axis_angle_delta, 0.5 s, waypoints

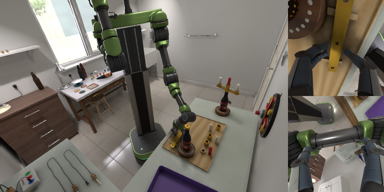R 275 -199 1548, 0 0 -100, 100 0 0, 126, tips 0 -75 146, 12 74 147, -12 74 147. L 543 146 789, 0 0 -100, -76 -65 0, 40, tips 0 29 145, 12 -28 147, -12 -28 147. Base. Camera 1209 -219 1662, -83 17 -53, 28 95 -13

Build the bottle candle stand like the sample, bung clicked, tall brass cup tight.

right position: 0.0 0.0 0.0; rotation: 0.97 0.23 0.02 0.1
left position: 0.0 0.0 0.0; gripper: 0.8; thumb: 0.0 -2.4 -0.7; index: 0.0 2.1 -0.5; middle: 0.0 2.1 -0.5
base: 0.0 0.0 0.0
